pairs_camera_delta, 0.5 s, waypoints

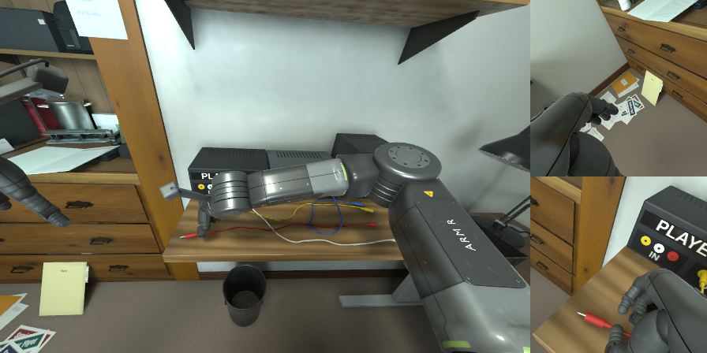R -177 141 480, -38 84 39, -28 -50 82, 5, tips 17 33 106, 18 63 108, 6 43 74, -10 41 66, -21 39 60. L -354 55 262, -2 76 65, 98 14 -13, 96, tips 15 12 123, 21 -106 124, 4 -106 125, -13 -107 122, -28 -104 102. Base. Head -20 22. Camera 406, 6 -86 -51

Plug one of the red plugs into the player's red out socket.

R: position x=-24 y=+18 z=+5 rotation rx=+0.4 ry=+0.0 rz=+0.1 grip=+1 thumb thumb_x=+0 thumb_y=+0 thumb_z=+0 index index_x=+0 index_y=+0 index_z=+0 middle middle_x=+0 middle_y=+0 middle_z=+0 ring ring_x=+0 ring_y=+0 ring_z=+0 little little_x=+0 little_y=+0 little_z=+0 | L: position x=+0 y=+0 z=+0 rotation rx=-0.1 ry=+0.0 rz=+0.0 middle middle_x=+0 middle_y=+0 middle_z=+0 | base forward=+0 left=+0 turn_left=+0.0
